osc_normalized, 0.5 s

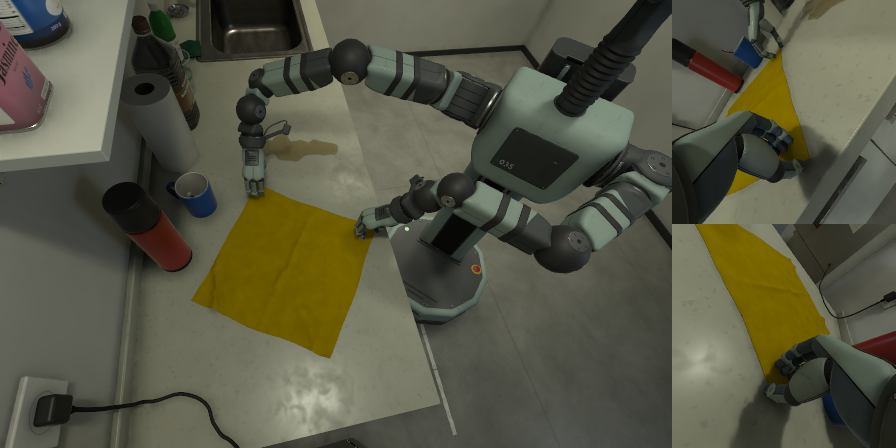R 468 -552 13, 2 1 -100, 83 56 2, 22, tips 12 20 105, 17 56 105, 3 55 105, -10 56 102. L 406 -242 13, 1 0 -100, -55 83 -1, 23, tips 12 -20 105, 18 -55 105, 3 -55 105, -10 -56 102. Camera 823 -136 755, -44 -22 -87, -55 83 7

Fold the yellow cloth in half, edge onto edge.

[0.001, 0.001, 0.000, 0.000, 0.000, 0.000, 0.91, -0.004, 0.036, -0.001, 0.000, -0.040, 0.000, 0.000, -0.043, -0.001, 0.000, -0.051, 0.000, 0.023, -0.029, 0.002, 0.000, 0.000, 0.000, 0.91, -0.004, -0.036, -0.001, 0.000, 0.046, 0.000, 0.000, 0.048, 0.001, 0.000, 0.040, 0.000]
